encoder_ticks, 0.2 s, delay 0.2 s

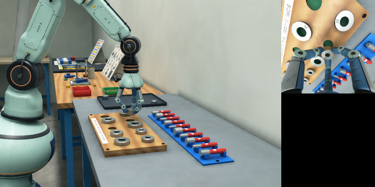R joints 20 9 120 4 42 -23, 357 -133 56, 0 -1 -100, 100 1 0, 27, tips 0 -23 145, 18 10 144, -18 11 145. Torso joints 243. Base. Camera 53 -1337 380, 27 94 -20, 96 -27 0
2273,2153,3412,2096,2527,1785,27,0,-23,145,18,10,144,-18,11,145,243,0,0,2048

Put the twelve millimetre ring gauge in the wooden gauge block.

2259,2168,3423,2085,2506,1805,12,0,-1,134,-7,-3,128,8,-5,127,243,0,0,2048
